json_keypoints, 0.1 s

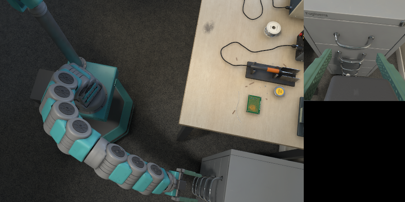R 608 -321 709, 76 0 -65, 0 -100 0, 80. Camera 447 -301 1803, -6 24 -97, 98 20 -1
{"arm": {"points": [516.5, -321.2, 786.8, 607.6, -271.1, 708.8, 607.7, -371.1, 708.8]}}

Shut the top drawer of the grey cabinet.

{"done": true}
